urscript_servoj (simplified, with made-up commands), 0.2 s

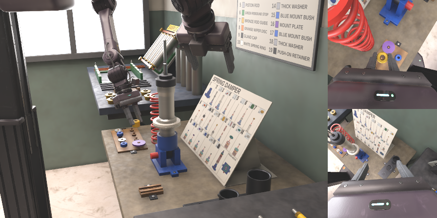R joints 101 71 -119 93 -41 25 -122, 545 -313 412, 29 52 -80, 87 -49 0, 83. L joints 30 54 -104 95 6 -19 -128, 306 169 96, 34 -36 -87, -73 -68 0, 31. Torso joints 945. Base. Camera 424 -1138 575, 0 95 -31, 100 -1 -3
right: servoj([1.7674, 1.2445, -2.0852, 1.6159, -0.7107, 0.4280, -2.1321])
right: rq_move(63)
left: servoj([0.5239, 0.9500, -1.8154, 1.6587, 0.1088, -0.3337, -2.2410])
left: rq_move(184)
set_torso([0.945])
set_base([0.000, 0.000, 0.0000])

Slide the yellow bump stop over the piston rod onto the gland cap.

right: servoj([1.7673, 1.2440, -2.0853, 1.6149, -0.7108, 0.4283, -2.1322])
left: servoj([0.5981, 1.0266, -1.7902, 1.8209, -0.0017, -0.3857, -2.2431])
left: rq_move(211)
set_base([0.000, 0.000, 0.0001])
